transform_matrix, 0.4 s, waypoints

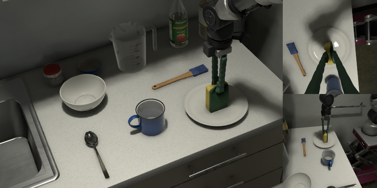R 506 24 98, 1 0 -100, -100 0 -1, 7. Camera -418 593 1055, 70 -24 -67, -40 -91 -8
matrix: -0.002 -1.000 0.008 0.506 -1.000 0.002 0.002 0.024 -0.002 -0.008 -1.000 0.098; gripper: 0.007

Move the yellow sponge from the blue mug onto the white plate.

matrix: -0.001 -1.000 0.009 0.506 -1.000 0.001 0.001 0.024 -0.001 -0.009 -1.000 0.099; gripper: 0.046
